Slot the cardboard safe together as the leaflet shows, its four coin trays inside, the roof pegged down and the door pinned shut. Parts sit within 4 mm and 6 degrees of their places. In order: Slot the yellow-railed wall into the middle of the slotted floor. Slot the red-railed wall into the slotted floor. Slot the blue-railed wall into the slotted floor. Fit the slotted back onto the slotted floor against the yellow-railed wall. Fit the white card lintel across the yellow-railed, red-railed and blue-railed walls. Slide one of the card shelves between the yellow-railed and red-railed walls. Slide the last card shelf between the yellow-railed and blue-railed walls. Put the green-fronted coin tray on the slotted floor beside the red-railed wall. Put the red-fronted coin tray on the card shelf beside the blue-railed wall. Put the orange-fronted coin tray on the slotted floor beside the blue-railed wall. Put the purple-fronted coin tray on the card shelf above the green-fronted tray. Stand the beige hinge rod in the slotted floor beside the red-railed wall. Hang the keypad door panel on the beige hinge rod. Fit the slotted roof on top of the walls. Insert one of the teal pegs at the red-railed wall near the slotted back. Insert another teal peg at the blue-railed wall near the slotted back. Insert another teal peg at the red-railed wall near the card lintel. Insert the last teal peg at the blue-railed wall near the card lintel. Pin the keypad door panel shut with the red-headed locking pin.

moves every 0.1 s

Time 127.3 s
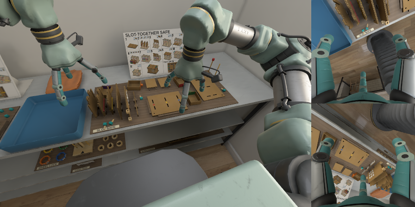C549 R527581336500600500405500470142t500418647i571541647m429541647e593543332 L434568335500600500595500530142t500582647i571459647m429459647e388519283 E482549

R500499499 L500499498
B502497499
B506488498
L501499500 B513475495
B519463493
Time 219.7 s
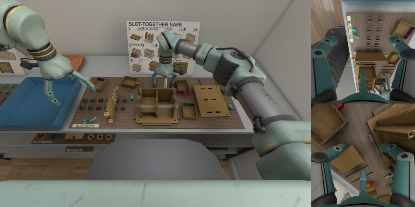C555 R512625370500599484414492450094t500444647i547528647m453527647e561561327 L419590335500600500451500587134t500575647i565463646m435463646e368541287 E500554

hold
R501500498
R501507498
R501515498500501500500
R501519498
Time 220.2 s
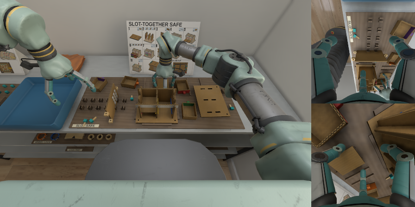C555 R512628370500599484413492451094t500444647i547528647m453527647e560562327 L420590335500600500451500587134t500575647i565463646m435463646e368541287 E500554

R501519498
R501512498
hold
hold
Rt500504500i497498500m503498500
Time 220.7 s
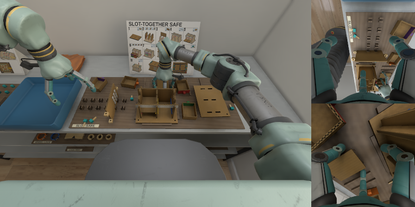C555 R512632370500599484413492451094t500445647i547528647m453527647e560566327 L419590335500600500451500587134t500575647i565463646m435463646e368541287 E500554

R501499499i496498500m504498500
Rt500504500i496498500m504498500
Rt500503500i496497500m504498500
Rt500504500i496497500m504497500
Rt500504500i496497500m504497500
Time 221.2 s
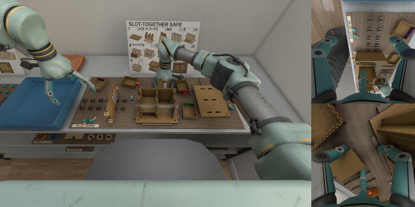C555 R512632370500599484413492451081t500451647i541524647m458524647e559566327 L419590335500600500451500587134t500575647i565463646m435463646e368541287 E500554

Rt500504500i496498500m504497500
Rt500499500i496498500m499500500
Ri495498500m499500500
Ri496497500
Ri495497500
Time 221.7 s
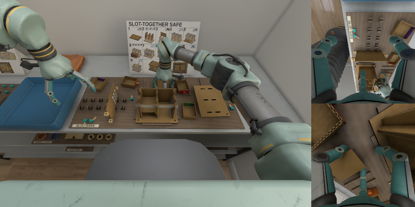C555 R512632370500599484413492451077t500450647i536520647m458525647e559566327 L419590335500600500451500587134t500575647i565463646m435463646e368541287 E500554

Ri495497500
Ri495497500
Ri495497500
Ri495497500
Ri495497500
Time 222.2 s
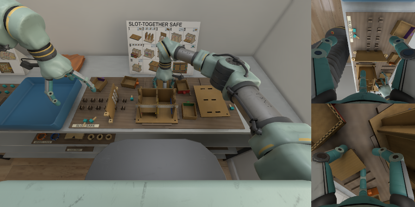C555 R512632370500599484413492451072t500450647i528516647m458524647e559566327 L419590335500600500451500587134t500575647i565463646m435463646e368541287 E500554

Ri495497500
Ri495497500
Ri495497500
Ri495497500
Ri495497500
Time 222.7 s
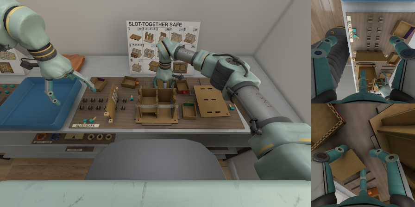C555 R512632370500599484413492451066t500450647i521512647m458524647e559566327 L419590335500600500451500587134t500575647i565463646m435463646e368541287 E500554

Ri495497500
Ri495497500
Ri495497500
Ri495497500
Ri495497500
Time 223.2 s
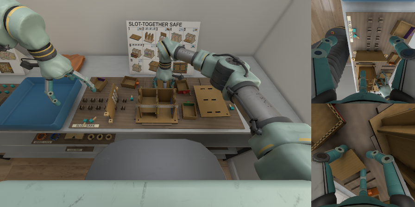C555 R512632370500599484413492451061t500450647i514508647m458524647e559566327 L419590335500600500451500587134t500575647i565463646m435463646e368541287 E500554

Ri495497500
Ri494497500
Ri494497500
Ri494497499
Rt500502499i497498498m502498499
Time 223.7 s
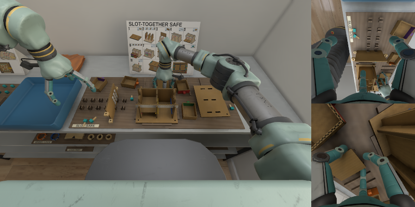C555 R512632370500599484413492451055t500450647i506504647m458524647e559566327 L419590335500600500451500587134t500575647i565463646m435463646e368541287 E500554

Rt500506499i494497496m507496499
Rt500510499i491495494m512493498
Rt500510499i492495494m512492498
Rt500510499i493496496m511490498
Rt500510499i497498499
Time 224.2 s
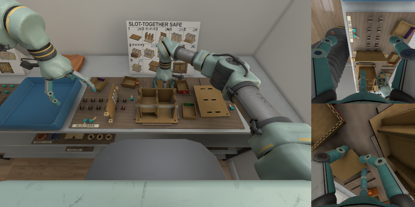C555 R512632370500599484413492451048t500453646i497499641m462525646e559566327 L419590335500600500451500587134t500575647i565463646m435463646e368541287 E500554

Ri498499500m509488498
hold
hold
R501492498
R501487498m508487498
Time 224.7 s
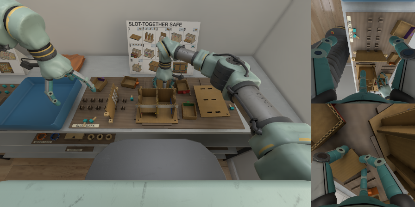C555 R512631370500599484413492451048t500453647i497498642m462525646e559566327 L419590335500600500451500587134t500575647i565463646m435463646e368541287 E500554

R501483499
R501484498
hold
hold
Rm508487498
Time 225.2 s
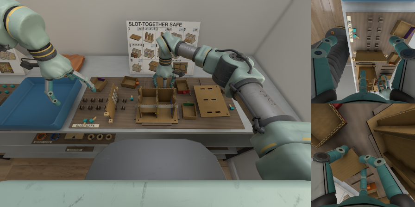C555 R512627370500599484413492451049t500452647i497498642m461524646e560562327 L419590335500600500451500587134t500575647i565463646m435463646e368541287 E500554

R502498499
hold
R501496499
R501489498i500501500m509486498
R501477498e499490501
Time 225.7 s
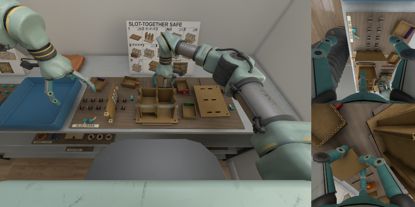C555 R512625370500599484413492451049t500452647i497499642m460523647e560562327 L419590335500600500451500587134t500575647i565463646m435463646e368541287 E500554

R501462498e500480502
R501449499i498498498m510488497e498473503
R500440499e496463503
R500435497e497460501
R500438487i500500501
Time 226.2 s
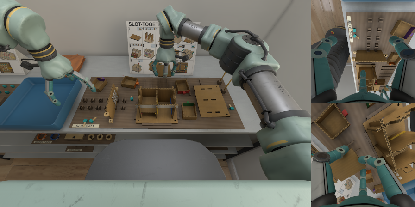C555 R512603370500599485413493451050t500452647i496498640m460523647e562550328 L419590335500600500451500587134t500575647i565463646m435463646e368541287 E500554

R501446474
R501464457499501500500
R502481444
R501494436
R501499433499501500500
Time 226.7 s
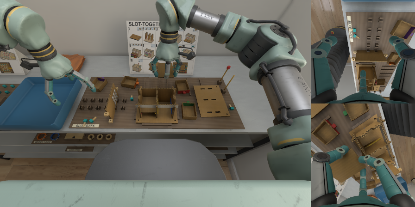C555 R512591350500599485413493452050t500452647i496498641m460523647e572543326 L419590335500600500451500587134t500575647i565463646m435463646e368541287 E500554

R500499432
R500500432498502500500
R499499432
R500500432498502500500e501523499
R500499432498501500500
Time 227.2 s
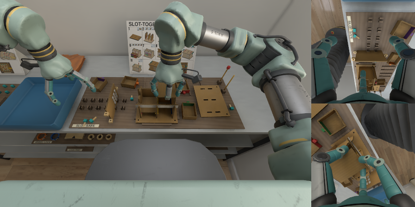C555 R511591321500599484411492454050t500452647i496498641m460523647e578551325 L419590335500600500451500587134t500575647i565463646m435463646e368541288 E500554

R500501433498501500500i500501500
R500509437498501500500
R500521443
R500538461
R501551479
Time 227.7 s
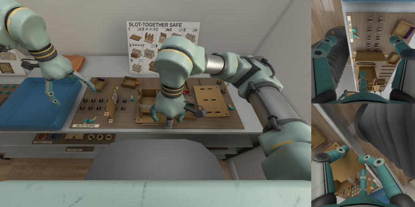C555 R510600298500598482411492455050t500452647i496498641m460523646e574564325 L419590335500600500451500587134t500575647i565463646m435463646e368541288 E500554

R501558493
R502556498
R501545501
R501532503
R501517503
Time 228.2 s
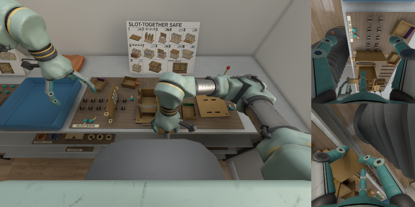C555 R510620298500598481411491455050t500452647i496498641m460523646e577578320 L419590335500600500451500587134t500575647i565463646m435463646e368541288 E500554

R501507502
R501501500
hold
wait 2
R500498500499500500500
R500498501498500500500
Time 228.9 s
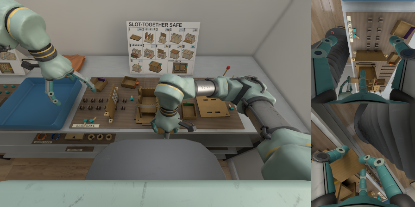C555 R510621299500598481411491455050t500452647i496498641m460523646e578579320 L419590335500600500451500587134t500575647i565463646m435463646e368541288 E500554

R500498502497500500500
R500499503
R501499504
R501499505
R501498506
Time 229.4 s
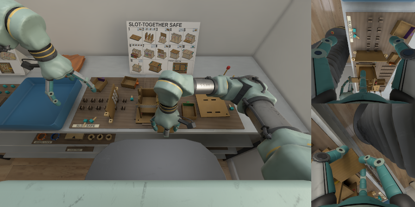C555 R510621301500598478411490455050t500452647i496498641m460523646e578579320 L419590335500600500451500587134t500575647i565463646m435463646e368541288 E500554

R501498505
R501499503500499500500
hold
hold
hold
R501499502501500500500
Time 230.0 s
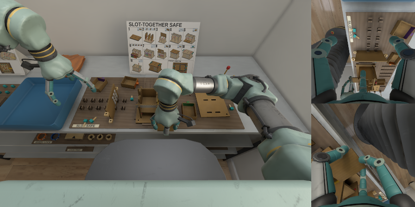C555 R510621302500598478411490455050t500452647i496498641m460523646e578578320 L419590335500600500451500587134t500575647i565463646m435463646e368541288 E500554

R501500506503500500500
R501501511506500500500
R501502513508500500500
R501503514509500500500
R501503515510500500500
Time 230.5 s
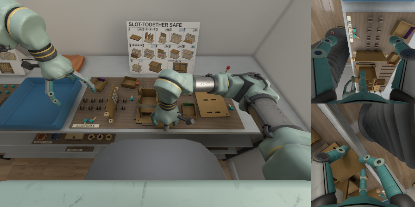C555 R510623308501599488411495454050t500452647i496498641m460523646e579576321 L419590335500600500451500587134t500575647i565463646m435463646e368541288 E500554

R501503515510500500500
R501503515509500500500
R501502514507500500500
R502502512
hold
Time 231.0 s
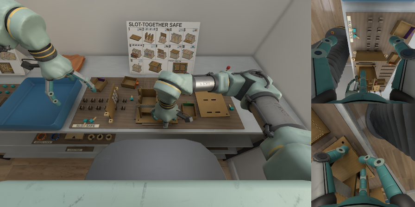C555 R511624314501600498411500454050t500452647i496498641m460523646e579574321 L419590335500600500451500587134t500575647i565463646m435463646e368541288 E500554

R501500503
hold
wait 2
R501498499t500505500m505494500
Rt500499500m500500501
Rt500499500i501501500m499501500
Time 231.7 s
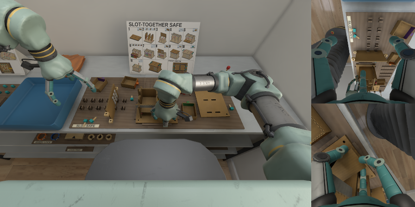C555 R511624315501600498411500454052t500451647i496498641m459524647e579574321 L419590335500600500451500587134t500575647i565463646m435463646e368541288 E500554

R501499499t500497500i503502501m498501500
Rt500497500i504502500m497501499
Rt500492500i513507503m493503500
Rt500490500i526514504m491505500
Rt500495500i532518505m495503500
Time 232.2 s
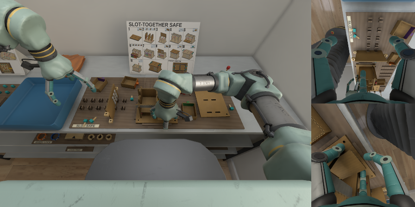C555 R511624315501600498411500454071t500442647i513508645m451528647e579574321 L419590335500600500451500587134t500575647i565463646m435463646e368541288 E500554

Rt500501500i533518503m500500499
Rt500505500i524514501m504498500
R501499493t500506500i515508500m505497500
R501499484t500506500
R500498476500490500500i503502500
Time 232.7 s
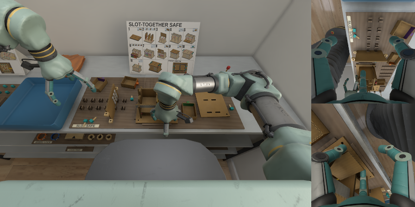C555 R511624312501600498412500453086t500448647i543524647m455526647e579574321 L419590335500600500451500587134t500575647i565463646m435463646e368541288 E500554

R501498473500474501500
R501497475500458501500e496491504
R502497479501449501500e497485505
R501496482501446501500e497482506
R501496484501448501500e495482505
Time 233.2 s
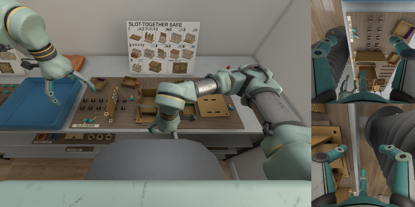C555 R510623303500600500457500410085t500449647i543525647m456526647e577570323 L419590335500600500451500587134t500575647i565463646m435463646e368541288 E500554

R501497487500455500500
R502498490500465500500
R502498493500477500500
hold
R501499500t500491500i508504500m493504500
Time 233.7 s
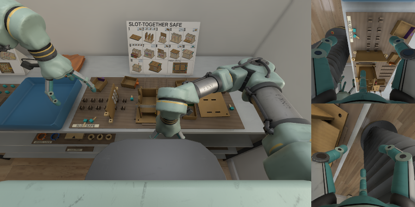C555 R511623300500600500497500400086t500449647i544525647m456526647e576565324 L419590335500600500451500587134t500575647i565463646m435463646e368541288 E500554

R501499505t500483500i515509500m486508500
R501499510t500478500i520511500m481511500
R501499512
R501499513t500492499
R501499513
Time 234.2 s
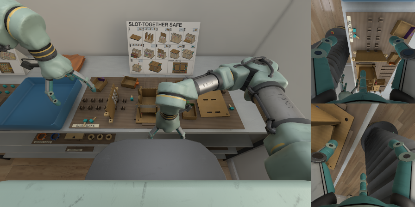C555 R511623304500600500497500400132t500426647i564537647m436537647e577564324 L419590335500600500451500587134t500575647i565463646m435463646e368541288 E500554

R501498510
hold
hold
R501499499
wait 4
R501500499
hold
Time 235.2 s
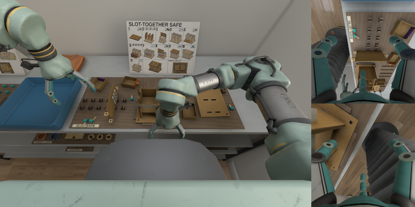C555 R511623307500600500497500400133t500425646i564537647m436537647e578563324 L419590335500600500451500587134t500575647i565463646m435463646e368541288 E500554

hold
hold
R501495490
R501488482
R500472481
R500456487
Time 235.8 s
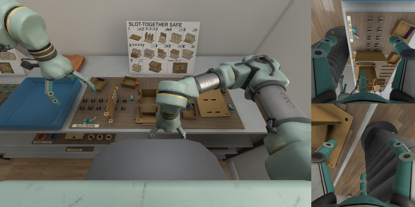C555 R511619303500600500497500400133t500425646i564537647m436537647e577562325 L419590335500600500451500587134t500575647i565463646m435463646e368541288 E500554

R500442493
R502437498t500507501i497499500m503498500
R507440508t500515501i490495500m510494500
R515448519501500500500t500513500
R525465533502501500500i491495499m509495499
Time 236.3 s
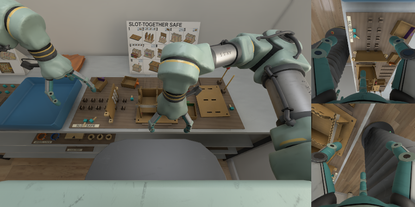C555 R513595304500600501497501400112t500438647i557533647m444532647e579544325 L420590335500600500451500587134t500575647i565463646m435463646e369541288 E500554

R532482544503501500500i491494500m509495500
R537494551503502500500t500502500i496498500m504498500
R538498554503502500500t500504500i496497500m504498500
R538499554504502500500t500498500i496498500m504497500
R538499554504501500500t500502501i490494500m510494500
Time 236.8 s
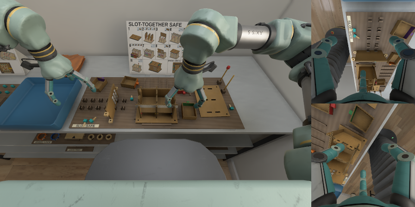C555 R527591325500600504495504400097t500442647i548528647m452528647e596538317 L419590335500600500451500587134t500575647i565463646m435463646e368541288 E500554

R538499554504501499500t500503500i499500500m501500500
R538501552504502499500t500505500i497498500m503499500
R534511547504502499500t500502499i504502500m496502500
R529525540
R519543525503501500500
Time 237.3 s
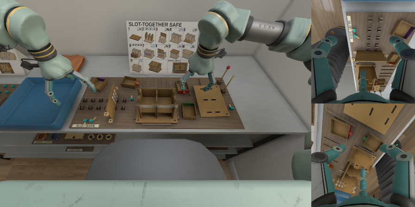C555 R542594347501600509493509401092t500445647i546527647m454526647e605539312 L419590335500600500451500587134t500575647i565463646m435463646e368541288 E500554

R510554512
R503559502m499501500
R500555499
R500545498
R500532499
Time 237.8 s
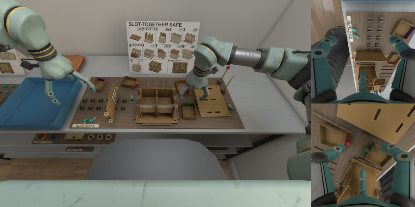C555 R544618350501599510492510401094t500445646i547527647m453527647e606553312 L419590335500600500451500587134t500575647i565463646m435463646e368541287 E500554

R501518499500500500500
hold
hold
R500499498
hold
hold
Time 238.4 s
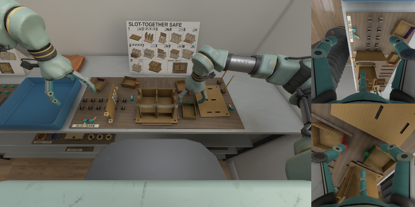C555 R544623350501599510492510401094t500445646i547527647m453527647e606556312 L419590335500600500451500587134t500575647i565463646m435463646e368541287 E500554

hold
R500506499
R499514499500499500500
R499519499
R500518499
R501511499
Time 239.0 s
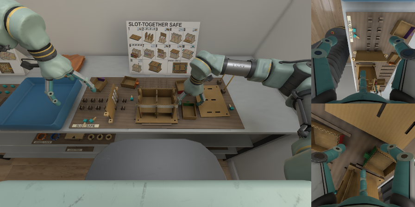C555 R544628350501599510493510401094t500445646i547527647m453527647e605559312 L419590335500600500451500587134t500575647i565463646m435463646e368541287 E500554

R501505499
hold
Rt500504500i497498500m503498500
Rt500505500i496498500m504498500
Rt500505500i496498500m504498500
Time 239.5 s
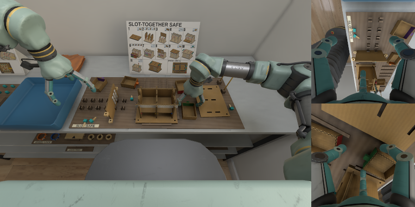C555 R544630350501599510493510401089t500448646i545526647m455526647e605560312 L419590335500600500451500587134t500575647i565463646m435463646e368541288 E500554

Rt500505500i496498500m504498500
Rt500505500i496498500m504497500
Rt500505500i496498500m504497500
Rt500505500i496498500m504497500
Rt500505500i499500500m501500500
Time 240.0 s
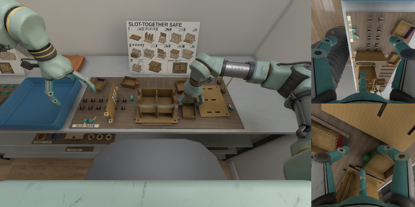C555 R544630350501599510493510401077t500456646i541524647m459523647e605560312 L419590335500600500451500587134t500575647i565463646m435463646e368541287 E500554

Rt500505500m500501500
Rt500505500
Rt500505500
Rt500505500
Rt500505500
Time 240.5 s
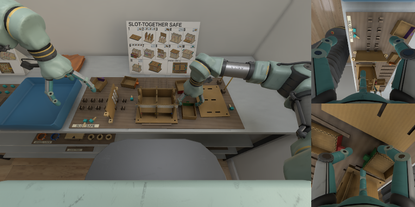C555 R544630350501599510493510401072t500463646i541524647m458524647e605560312 L419590335500600500451500587134t500575647i565463646m435463646e368541287 E500554

Rt500504500
Rt500504500
Rt500504500
Rt500504500
Rt500504500
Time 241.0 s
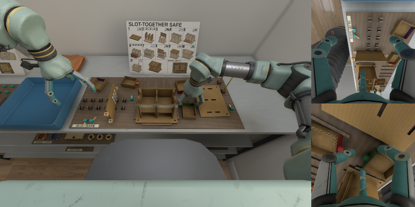C555 R544630350501599510493510401068t500470646i541524647m458524647e605560312 L419590335500600500451500587134t500575647i565463646m435463646e368541287 E500554

Rt500504500
Rt500504500
Rt500504501
Rt500504501
Rt500505500
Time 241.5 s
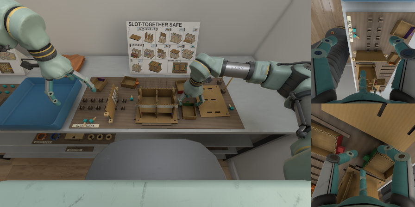C555 R544630350501599510493510401063t500476647i541524647m458524647e605560312 L419590335500600500451500587134t500575647i565463646m435463646e368541287 E500554

Rt500506500
Rt500506500
Rt500506500
Rt500506500
Rt500506500
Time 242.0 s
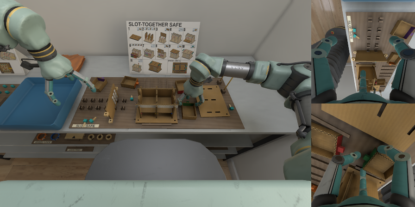C555 R544630350501599510493510401057t500486647i541524647m458524647e605560312 L419590335500600500451500587134t500575647i565463646m435463646e368541287 E500554

Rt500506500
Rt500506500
Rt500506500
Rt500502499i497498500m503499500
Rt500503497i492496499m508496499
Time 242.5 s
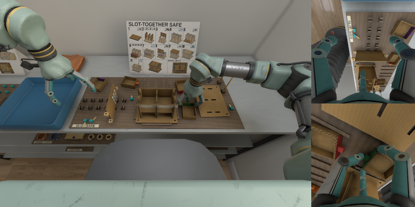C555 R544630350501599510493510401051t500494647i541524647m459524647e605560312 L419590335500600500451500587134t500575647i565463646m435463646e368541287 E500554

Rt500505495i488493498m512493498
Rt500506496i488494498m512494498
Rt500504498
hold
hold
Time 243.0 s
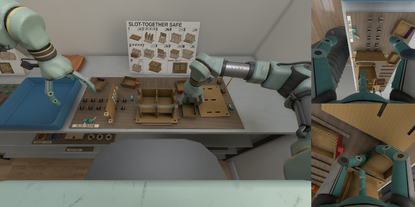C555 R544630350501599510493510401044t500499643i539520647m460520646e605560312 L419590335500600500451500587134t500575647i565463646m435463646e368541287 E500554

R501493499
R501487499
R500483499
R500484499
R500489498
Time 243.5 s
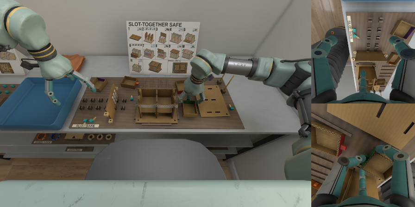C555 R544625350501599510493510401044t500499643i539520647m460520646e605558312 L419590335500600500451500587134t500575647i565463646m435463646e368541287 E500554

hold
R501497499
hold
hold
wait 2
R500489499
